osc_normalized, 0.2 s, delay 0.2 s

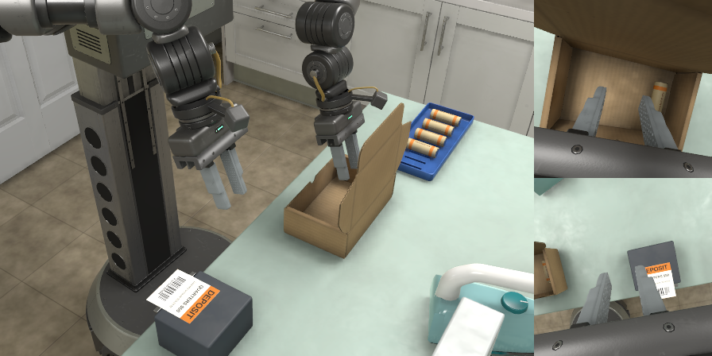R 568 -366 274, 34 2 -94, 7 -100 0, 30. L 578 -20 111, 35 -7 -93, 6 -99 10, 40. Base. Camera 1031 -893 863, -47 62 -62, 80 60 0

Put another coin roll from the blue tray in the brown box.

[0.000, 0.000, 0.000, 0.000, 0.000, 0.000, 0.45, 0.018, 0.368, -0.011, 0.046, 0.009, -0.004, 0.27, 0.000, 0.000, 0.000]
